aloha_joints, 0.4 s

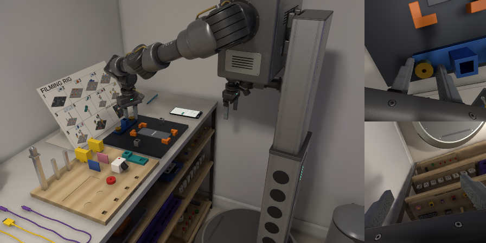R joints -27 6 -12 131 -1 -103 14, 226 -222 26, 0 0 -100, 0 100 0, 110. L joints 62 -3 -58 24 -73 -40 81, 612 96 43, 0 0 -100, 37 93 0, 37. Torso joints 877. Base. Camera -258 1043 703, 46 -75 -48, -86 -51 -2
[1.087, -0.056, -1.006, 0.421, -1.279, -0.700, 1.418, 0.33, -0.471, 0.101, -0.203, 2.287, -0.015, -1.806, 0.241, 1.00, 0.877, 0.000, 0.000, 0.000]

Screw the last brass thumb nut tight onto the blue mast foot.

[1.047, -0.054, -0.840, 0.434, -1.264, -0.853, 2.064, 0.33, -0.471, 0.101, -0.203, 2.287, -0.015, -1.806, 0.241, 1.00, 0.877, 0.000, 0.000, 0.000]
